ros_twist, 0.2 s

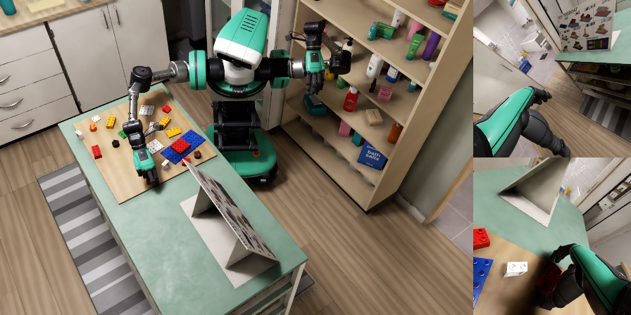R 685 -387 32, 0 0 -100, 93 36 0, 79, tips 15 -1 125, 23 93 125, 6 94 125, -10 40 64, -22 40 56. L 426 280 280, 1 0 -100, -100 0 -1, 96, tips 15 12 123, 21 -106 124, 4 -106 125, -13 -107 122, -28 -104 102. Base. Camera 1725 -118 1412, -63 5 -78, 6 100 1

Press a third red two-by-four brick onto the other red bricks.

right_twist: {linear: {x: 0.000, y: 0.002, z: 0.024}, angular: {x: 0.00, y: 0.00, z: 0.00}}
right_gripper: {position: 0.078}
right_thumb: {thumb_x: 0.000, thumb_y: 0.000, thumb_z: 0.000}
right_index: {index_x: 0.000, index_y: 0.000, index_z: 0.000}
right_middle: {middle_x: 0.000, middle_y: 0.000, middle_z: 0.000}
right_ring: {ring_x: 0.000, ring_y: 0.000, ring_z: 0.008}
right_little: {little_x: 0.002, little_y: -0.002, little_z: 0.011}
left_twist: {linear: {x: 0.000, y: 0.000, z: 0.000}, angular: {x: 0.00, y: 0.00, z: 0.00}}
left_gripper: {position: 0.096}
left_thumb: {thumb_x: 0.000, thumb_y: 0.000, thumb_z: 0.000}
left_index: {index_x: 0.000, index_y: 0.000, index_z: 0.000}
left_middle: {middle_x: 0.000, middle_y: 0.000, middle_z: 0.000}
left_ring: {ring_x: 0.000, ring_y: 0.000, ring_z: 0.000}
left_little: {little_x: 0.000, little_y: 0.000, little_z: 0.000}
cmd_vel: {linear: {x: 0.000, y: 0.000}, angular: {z: 0.00}}
